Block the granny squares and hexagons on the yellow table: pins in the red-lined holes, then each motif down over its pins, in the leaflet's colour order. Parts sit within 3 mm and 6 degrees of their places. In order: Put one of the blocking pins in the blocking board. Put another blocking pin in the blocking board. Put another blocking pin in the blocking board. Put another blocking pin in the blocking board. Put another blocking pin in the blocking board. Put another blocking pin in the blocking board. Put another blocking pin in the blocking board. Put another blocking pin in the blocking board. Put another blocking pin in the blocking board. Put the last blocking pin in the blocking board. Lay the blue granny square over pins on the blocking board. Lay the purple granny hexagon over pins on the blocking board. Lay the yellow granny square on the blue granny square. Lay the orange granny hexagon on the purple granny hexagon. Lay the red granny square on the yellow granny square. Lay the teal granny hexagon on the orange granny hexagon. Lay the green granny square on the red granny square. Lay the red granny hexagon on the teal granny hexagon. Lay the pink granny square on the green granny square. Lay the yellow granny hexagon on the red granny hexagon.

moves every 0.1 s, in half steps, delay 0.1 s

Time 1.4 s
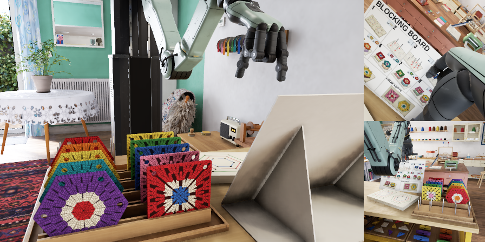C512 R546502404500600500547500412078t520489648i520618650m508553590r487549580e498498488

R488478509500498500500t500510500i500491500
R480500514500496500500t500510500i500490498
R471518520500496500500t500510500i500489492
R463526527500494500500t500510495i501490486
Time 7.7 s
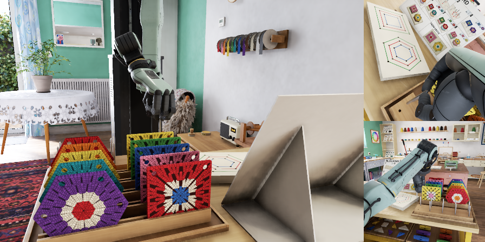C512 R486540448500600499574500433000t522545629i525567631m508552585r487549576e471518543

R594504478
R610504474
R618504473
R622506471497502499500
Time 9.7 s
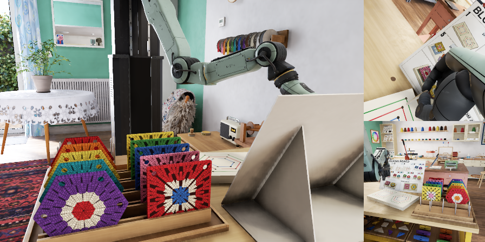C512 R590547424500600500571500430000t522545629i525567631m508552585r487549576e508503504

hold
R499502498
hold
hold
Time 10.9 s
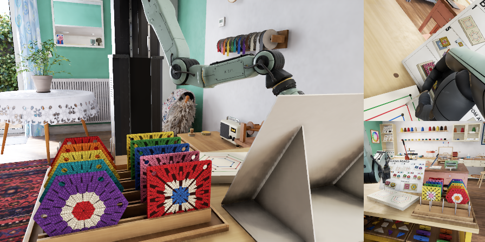C512 R590553424500600500571500430000t522545629i525567631m508552585r487549576e506504505

R500508496
R499510498
R499510503
R498512505
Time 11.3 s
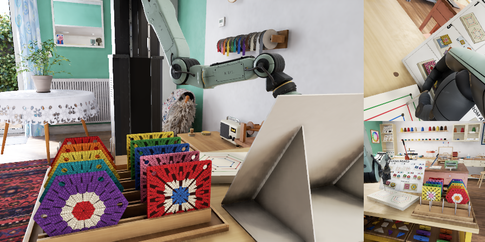C512 R590554424500600500571500430000t522545629i525567631m508552585r487549576e507504504

R497512503
R497510503
hold
hold
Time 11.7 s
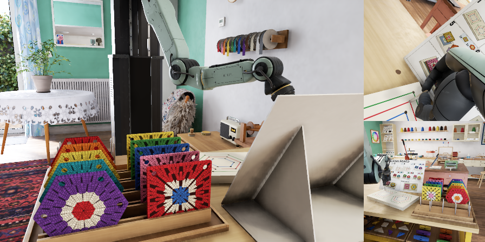C512 R589557424500600500571500430000t522545629i525567631m508552585r487549576e506504505

hold
R498502501t500501500i500499500
Rt500499500i500499500
R500502500i500501500
hold
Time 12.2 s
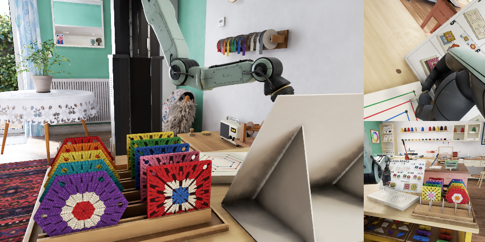C512 R589557425500600500571500430000t522544629i525567631m508552585r487549576e506505505

Rt500499500i500502500
Rt500498500i500502500
Rt500496500i499504500
Ri499505500m500500502r500500502
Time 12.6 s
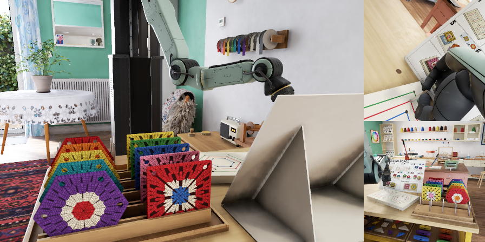C512 R589557425500600500571500430000t522542629i525569631m508552585r487549576e506504505

Rm500500503r500500503
R500494500r500500503
R500486500m500500502
R496474501r500500501
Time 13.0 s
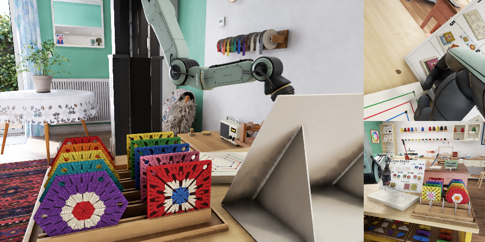C512 R589556425500600500571500430004t522539629i524574631m508552588r487548579e506504505

R488462503m500500501
R472466505
R451480506m500500501
R429488511
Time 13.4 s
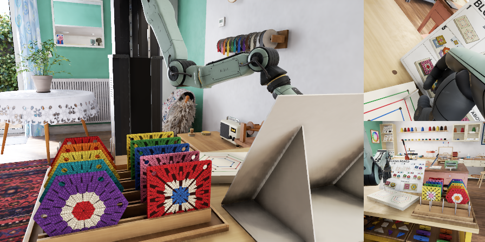C512 R585550425500600499571499430005t522539629i524574631m508552589r487548579e504506506

R406490513503498501500
R393490516
R384488517
R378488518
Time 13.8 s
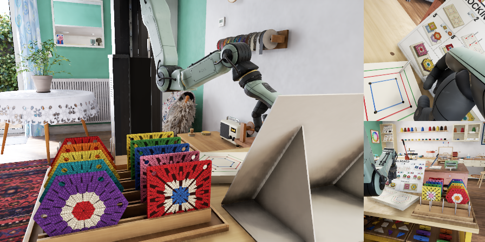C512 R563547429500600500572500430004t522539629i524574631m508552590r487548579e492511513

R378490518501498502500
R378490518
R378488518
R380488517503498501500
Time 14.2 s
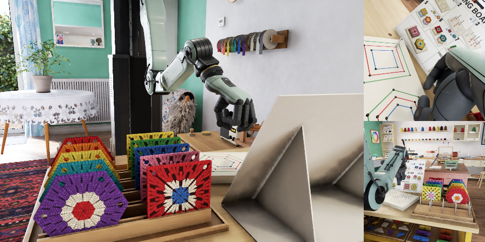C512 R536544433501600499573499431004t522539629i524574631m508552590r487548579e480516523

R380490517
R378490518
R378488518
R378488518
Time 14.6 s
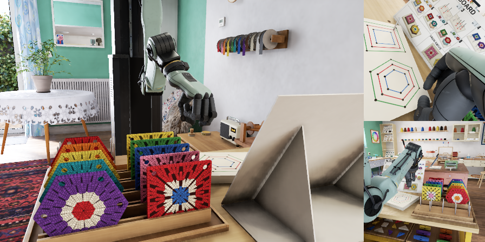C512 R513542436501600500573499432004t522539629i524574631m508552590r487548579e473518531

R377490516501498504500
R382498516
R388510516
R402524513
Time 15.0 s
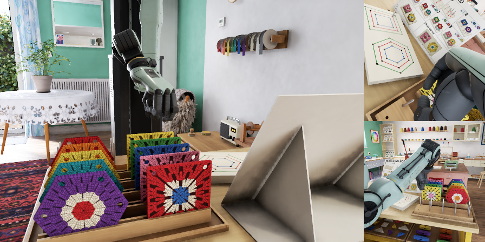C512 R486540440501600499574499432004t522539629i524574631m508552590r487548579e470518535

R420534510501498502500
R445532507
R467522504
R484510502
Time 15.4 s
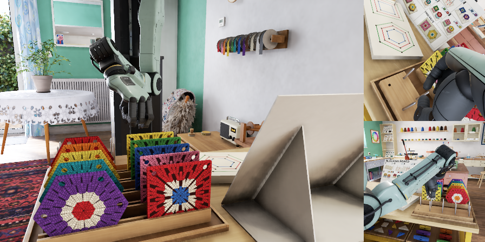C512 R468546443501600499574499433004t522539629i524574631m508552590r487548579e468518536

hold
hold
R500502500
R500506500
R500512500
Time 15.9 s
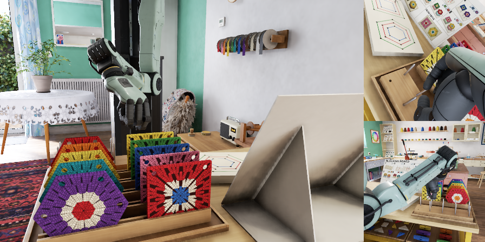C512 R466547443500600500574500433004t522539629i524574631m508552590r487548579e468518536

R500524500
R500536500
R501538502
R503534501501502502500
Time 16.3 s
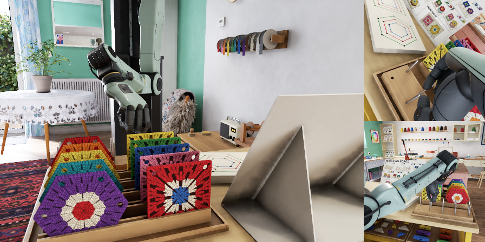C512 R466551443500600500574500433004t522539629i524574631m508552590r487548579e468518537

R500522500
R500510500500500500500
hold
hold
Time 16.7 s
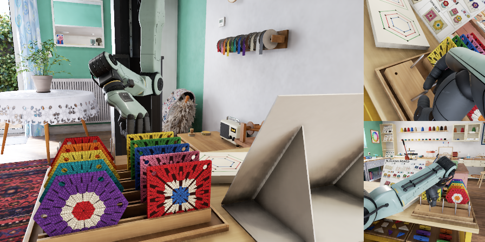C512 R466557443500600501574501433004t522539629i524574631m508552590r487548579e469518538

Rt500502500i500498500
Rt501505500i501494500
hold
Rt500504500i501494500
Rt500503500i501494500
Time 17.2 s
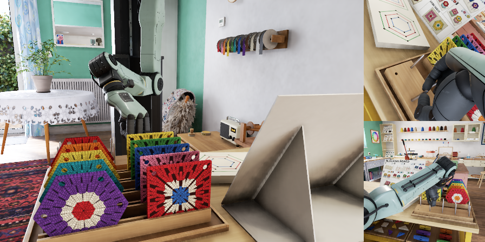C512 R466557443500600500574501433000t522543629i524570631m508552590r487548579e469518539

Rt500499500i500499500
R500502500t500500499i500499499m500500499r500500499
Ri500499498m500500497r500500498
Rt500503499i500497499r500500497
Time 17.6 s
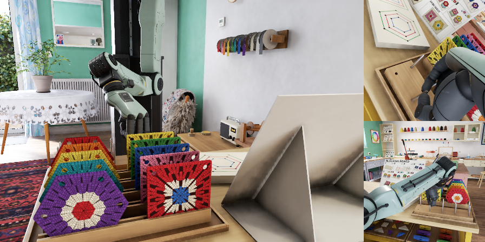C512 R466558443500600500574500433000t522543629i525566631m508552589r487548579e469518539

Ri500498499m500500497
Rt500502499
Rr500501499
Rm500500499
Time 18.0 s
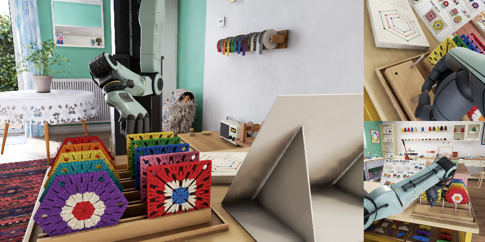C512 R466558443500600500574500433000t522544629i525566631m508552586r487548576e469518539

R500498500
R500486500
R500470500
R500444500
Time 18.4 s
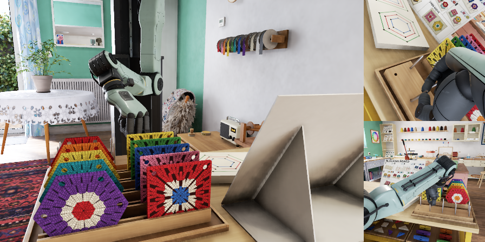C512 R466555443500600500574501433000t522544628i525566631m508552585r487549576e469518538

R502424499
R512436502
R526458505
R548482507500502500500
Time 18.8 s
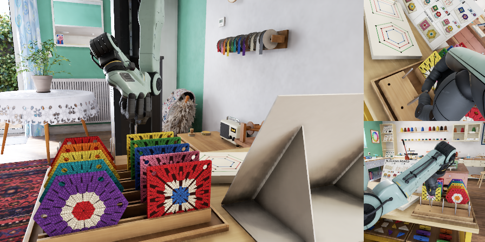C512 R468542443499600500574500433000t522544628i525566631m508552585r487549576e468518535

R568498510500504500500
R589504512502504499500
R603504511499506498500
R607506505499506498500
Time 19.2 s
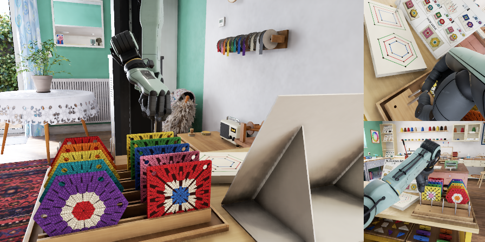C512 R482541445499600501572501431000t522544628i525566631m508552585r487549576e470518539

R607506499499506498500
R610506489
R613506481499504498500
R618504473499506498500
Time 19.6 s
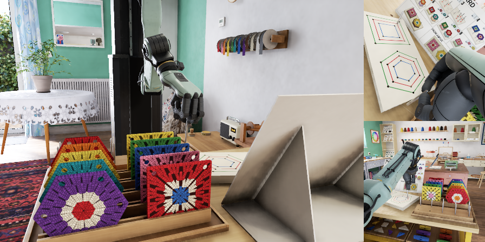C512 R509542445499600501569502428000t522544628i525566631m508552585r487549576e471518541

R627506463499506496500
R633506450499506496500
R636504442497506499500
R631504440497506499500
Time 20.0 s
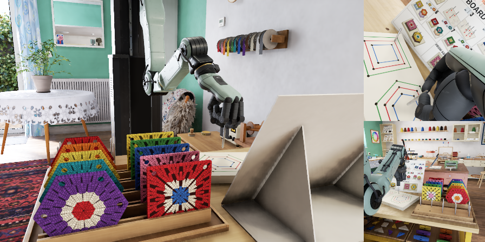C512 R538544435499600501565502424000t522544628i525566631m508552585r487549576e477517528

R619504442499504496500
R595502452499504496500
R566502466
R537508479
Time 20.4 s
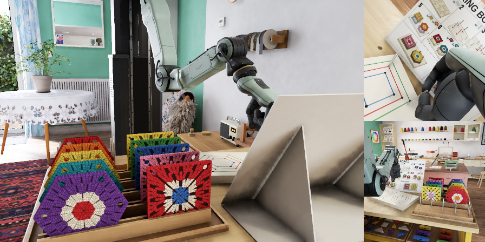C512 R562545424499600501563502422000t522544628i525566631m508552585r487549576e491512513

R515516490
R502518495
R499514498
hold
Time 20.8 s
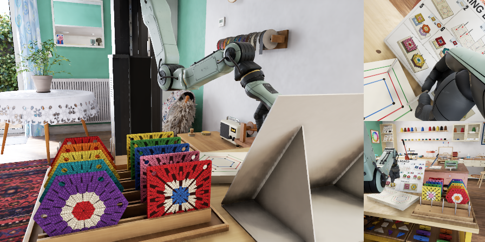C512 R565548422499600501563501422000t522544628i525566631m508552585r487549576e494510510

R500502500
hold
hold
hold
R501506502
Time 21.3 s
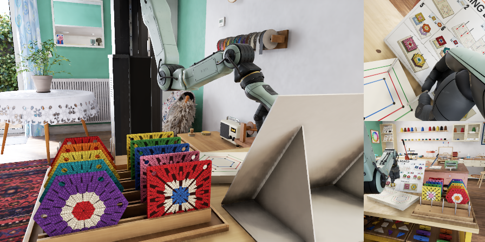C512 R565549422500600500563501422000t522544628i525566631m508552585r487549576e494510511

R500512504
R500514504
R501516504
R501514502
